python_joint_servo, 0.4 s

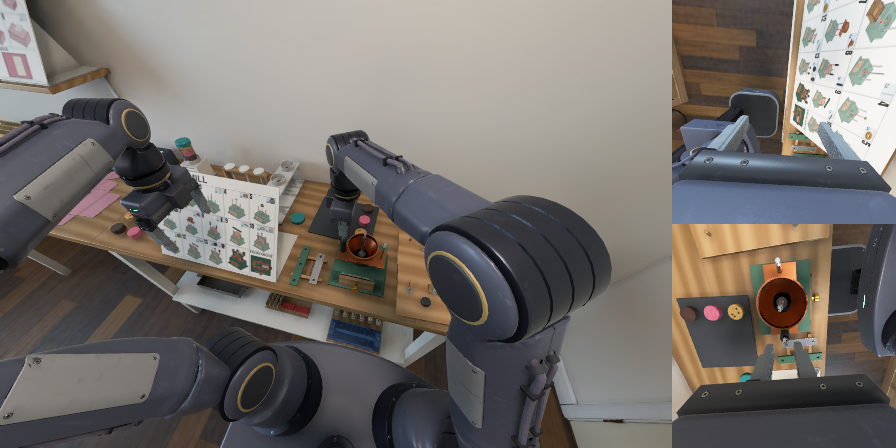R joints -63 44 -31 77 6 76 125, 416 90 201, 0 0 -100, -100 0 0, 28. L joints -13 -16 -26 98 -26 92 76, 270 408 281, -1 -1 -100, 100 0 -1, 100. Torso joints 497. Base. Camera 46 21 657, 63 16 -76, 24 -97 0
right.servo_j([-1.100, 0.772, -0.547, 1.336, 0.100, 1.330, 2.185])
right.gripper.move(0.028)
left.servo_j([-0.228, -0.283, -0.450, 1.717, -0.461, 1.606, 1.323])
left.gripper.move(0.100)
torso.move(0.497)
base.move(0.000, 0.000, 0.000)

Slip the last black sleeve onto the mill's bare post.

right.servo_j([-1.016, 0.714, -0.571, 1.310, 0.065, 1.386, 2.084])
right.gripper.move(0.032)
